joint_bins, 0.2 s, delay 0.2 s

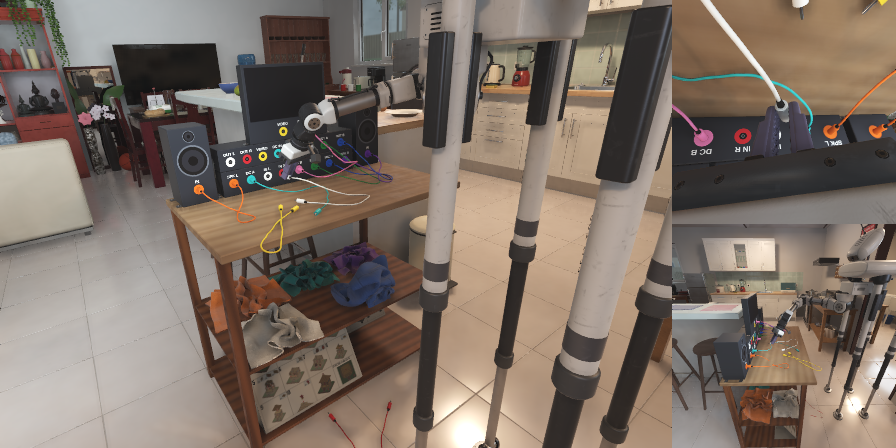R joints 46 93 -102 113 61 -57 56, 794 120 878, 49 20 -85, -38 93 0, 13. Torso joints 655. Base. Camera -313 671 1209, 77 -51 -39, -57 -82 -5

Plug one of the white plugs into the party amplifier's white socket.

114 122 128 109 123 117 146 0 128 128 128 128
